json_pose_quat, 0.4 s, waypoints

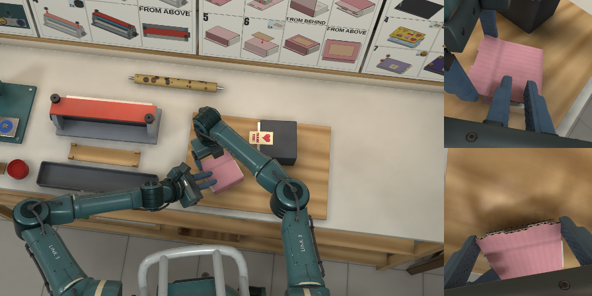R 528 -3 51, -17 -10 -98, 50 -87 0, 95. L 458 9 68, 41 -72 -56, -86 -51 1, 16. Base. Camera 46 -39 1496, 34 1 -94, 4 -100 0
{"right": {"position": [0.528, -0.003, 0.051], "rotation": [0.027, 0.961, 0.258, -0.095], "gripper": 0.095}, "left": {"position": [0.458, 0.009, 0.068], "rotation": [0.236, 0.769, -0.437, 0.403], "gripper": 0.016}, "base": [0.000, 0.000, 0.000]}

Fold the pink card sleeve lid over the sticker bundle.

{"right": {"position": [0.528, -0.003, 0.049], "gripper": 0.106}, "left": {"position": [0.461, 0.003, 0.055], "rotation": [0.235, 0.769, -0.437, 0.403]}}
